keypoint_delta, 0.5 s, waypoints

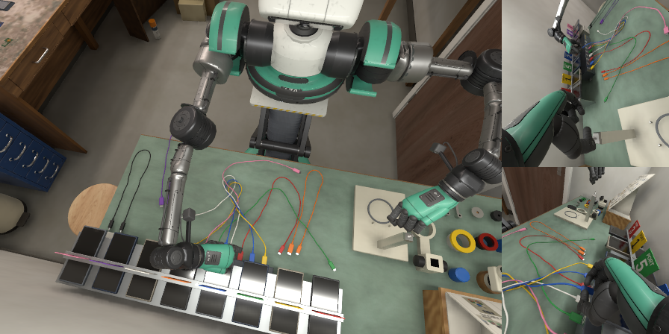R -77 791 105, 5 95 30, 98 2 -21, 2, tips 17 34 106, 19 58 107, 6 45 63, -10 43 56, -22 42 51. L 407 678 147, 9 93 -36, 97 0 23, 14, tips 17 -27 106, 17 -67 108, 7 -44 74, -10 -40 66, -21 -39 60. Base. Camera 909, 0 91 42, 100 0 0

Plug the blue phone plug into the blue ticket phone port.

R500500499504499504495498506t501506497i500496499m500500500r500500500l500500500 L501500500503500501494500499t500500500i500500500m500500500r501500500l500500499 B500500500
